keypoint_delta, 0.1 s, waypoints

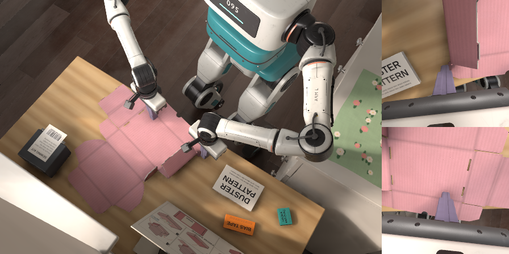R -105 1323 603, 6 100 -7, -68 9 73, 0. L 81 1326 456, 0 100 -1, -69 0 73, 0. Base. Camera 1338, 2 92 39, 100 -2 0

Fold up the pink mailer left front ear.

R500513500500501500500501500 L498500501499500501499500501 B500500500
